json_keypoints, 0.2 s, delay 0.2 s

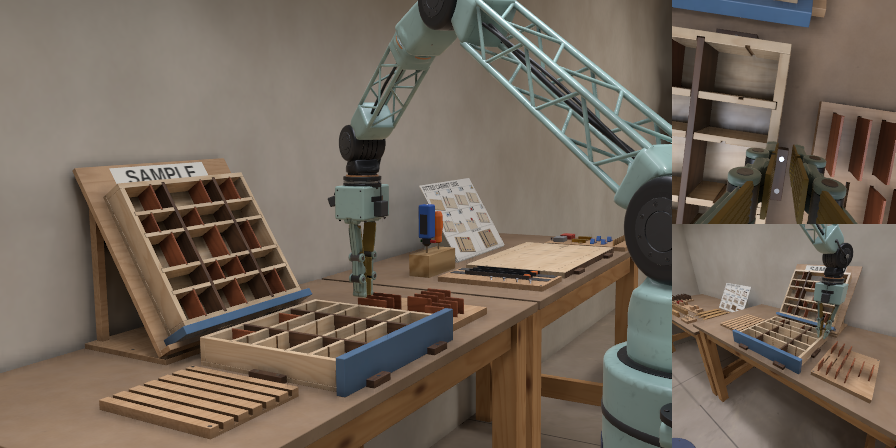R 845 -433 102, 1 1 -100, 3 -100 -1, 16. Camera -177 1108 477, 58 -81 -12, -82 -58 -2
{"arm": {"points": [844.2, -434.5, 221.9, 844.5, -415.2, 102.1, 845.7, -451.2, 101.7]}}

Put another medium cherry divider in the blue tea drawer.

{"arm": {"points": [799.7, -520.6, 221.6, 799.6, -502.4, 101.7, 800.8, -538.3, 101.6]}}
